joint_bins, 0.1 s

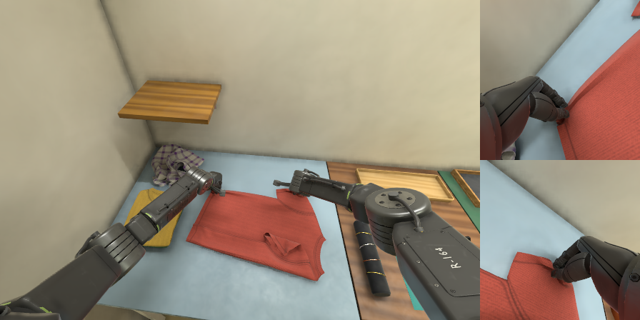R joints 66 13 -114 44 43 -39 89, 654 -162 14, 2 -1 -100, 95 -30 2, 0, tips 12 32 105, 19 42 105, 3 41 106, -11 39 103, -23 40 92. L joints 38 16 -45 55 25 -41 19, 631 143 15, 2 0 -100, -98 20 -2, 0, tips 13 -31 106, 18 -44 106, 3 -42 106, -10 -38 102, -23 -40 92. Torso joints 837. Base. Camera 133 7 709, 69 6 -72, 9 -100 0

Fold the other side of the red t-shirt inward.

128 128 128 128 128 128 128 0 130 136 120 127 124 124 129 125 126 128 128 128 128 128 128 128 128 128 128 128 128 128 0 130 118 118 127 134 124 129 131 125 128 128 128 128 128 128 128 128 128 128
